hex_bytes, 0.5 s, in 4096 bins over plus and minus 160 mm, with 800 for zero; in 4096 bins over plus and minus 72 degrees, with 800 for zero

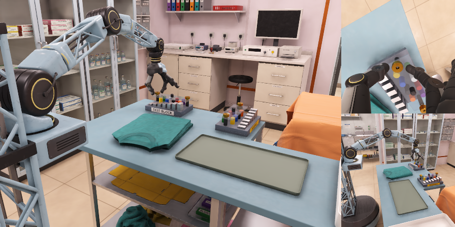R -79 436 1625, 4 100 4, 87 -5 49, 40, tips 0 -34 176, 30 124 157, 0 29 178, -30 124 157. Base. Camera 537, 0 34 94, 100 0 0

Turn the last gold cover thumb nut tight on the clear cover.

76573D3598008008009B78007858008008008008008838018008008008008007FE
